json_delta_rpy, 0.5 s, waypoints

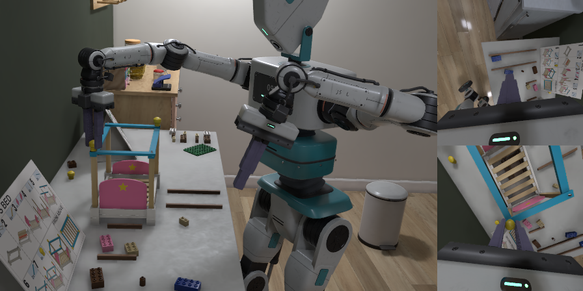R 638 -227 275, 0 0 -100, -48 88 0, 26. L 477 336 345, 32 -15 -94, 85 -40 35, 0. Base. Camera 1041 1140 772, -50 -80 -33, -86 51 6

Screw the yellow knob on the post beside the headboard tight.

{"right": {"position": {"x": 1.2, "y": -0.4, "z": -1.2}, "rotation": {"roll": 0.1, "pitch": 0.1, "yaw": 23.4}, "grip": 0.32}, "left": {"position": {"x": 0.4, "y": -0.1, "z": -0.2}}, "base": {"forward": 0.0, "left": -0.1, "turn_left": 0.0}}
